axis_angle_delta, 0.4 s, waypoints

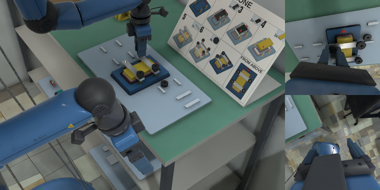R 369 -149 1025, 36 9 -93, 28 -96 2, 94. L 424 371 903, 0 0 -100, 19 -98 0, 24. Base. Camera 324 -647 1723, 8 69 -72, 100 -10 1

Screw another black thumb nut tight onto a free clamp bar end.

right position: 0.0 0.0 0.0
left position: 0.0 0.0 -0.2; rotation: 0.03 -0.03 -1.00 6.0; gripper: 1.8
base: 0.0 0.0 0.0
